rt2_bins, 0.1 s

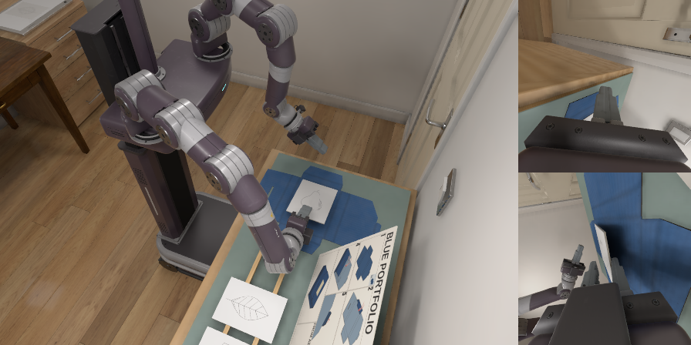R 510 -164 64, 4 92 -40, -2 -40 -92, 26. L 488 98 72, 79 -1 -62, 62 -2 79, 0. Base. Camera 623 -752 1012, -25 57 -79, 93 38 -2

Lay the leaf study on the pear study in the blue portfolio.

0 128 127 124 116 128 128 185 128 128 128 128 128 128 255 128 128 128
